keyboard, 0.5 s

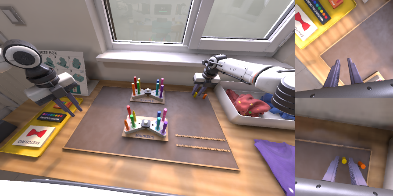R 344 483 496, 2 99 17, 99 0 -11, 32. L -329 370 263, 0 100 0, 58 0 81, 25. Base. Camera 529, 0 73 68, 100 0 0

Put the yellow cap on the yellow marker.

R> f7 x25
